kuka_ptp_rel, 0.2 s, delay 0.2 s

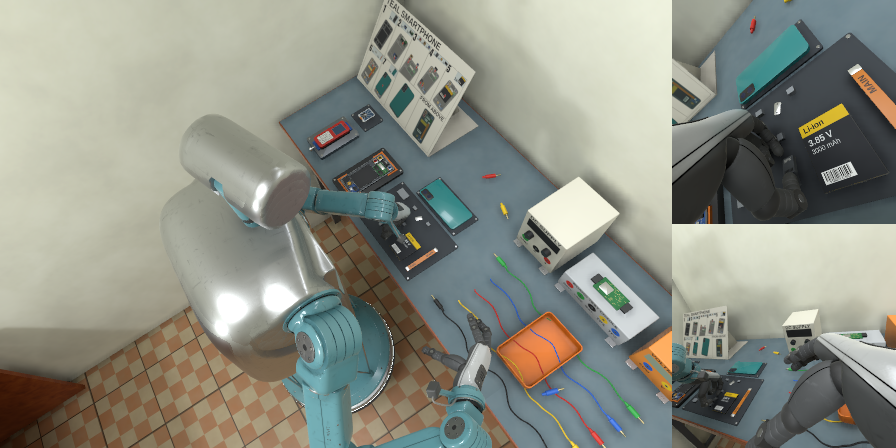R joints -29 29 56 132 105 -82 15, 268 -325 226, 0 82 -57, 100 0 0, 96, tips 15 -12 123, 21 106 124, 4 106 125. L joints 23 3 -50 105 -5 -111 62, 356 39 4, -33 2 -94, -90 -29 31, 16, tips 18 -25 106, 17 -69 107, 7 -44 74. Torso joints 330. Base. Camera 98 -472 1224, 10 46 -88, 84 -52 -17

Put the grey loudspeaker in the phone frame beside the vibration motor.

R: PTP_REL {A1 -0.02, A2 -0.02, A3 0.05, A4 -0.01, A5 0.04, A6 -0.03, A7 -0.03}
L: GRIP(9.9)
L: SET_thumb({thumb_x 0.0, thumb_y -2.0, thumb_z 0.0})
L: SET_index({index_x 1.0, index_y 3.1, index_z -0.8})
